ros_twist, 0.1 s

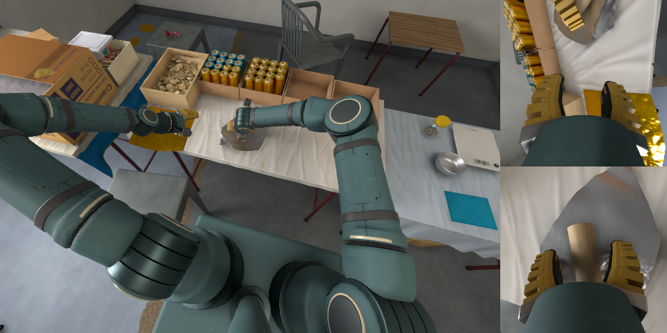R 598 207 33, 43 25 -87, 30 -95 -12, 67. L 501 375 121, 65 -29 -70, -64 28 -72, 53. Camera 72 18 742, 45 13 -89, 28 -96 0

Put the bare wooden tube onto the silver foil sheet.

right_twist: {linear: {x: -0.059, y: -0.029, z: 0.166}, angular: {x: 0.00, y: 0.00, z: 0.00}}
right_gripper: {position: 0.071}
left_twist: {linear: {x: 0.000, y: 0.000, z: 0.000}, angular: {x: 0.00, y: 0.00, z: 0.00}}
left_gripper: {position: 0.052}
